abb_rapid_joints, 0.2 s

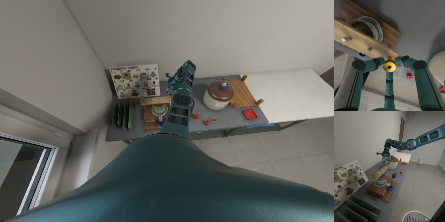R joints 20 54 41 39 -106 78, 607 -121 254, 0 0 -100, -1 -100 0, 30, tips 0 -22 153, 21 12 153, -20 12 153. Torso joints 835. Base. Camera 96 -8 913, 49 -6 -87, -11 -99 0
MoveAbsJ [20.1,53.8,41.4,39.3,-106.4,78.2], vmax, fine, tool0;
g_MoveTo 29.8;
Set_thumb [0.0,-22.2,152.8];
Set_index [20.7,11.9,152.8];
Set_middle [-20.3,11.7,153.3];
Set_torso [835.0];
Set_base [0.0,0.0,0.0];

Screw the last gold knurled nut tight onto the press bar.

MoveAbsJ [19.9,52.8,43.5,39.5,-105.7,80.7], vmax, fine, tool0;
g_MoveTo 12.5;
Set_thumb [0.0,-19.5,151.2];
Set_index [17.0,9.8,150.8];
Set_middle [-15.0,8.3,150.3];
Set_base [0.1,0.0,0.0];
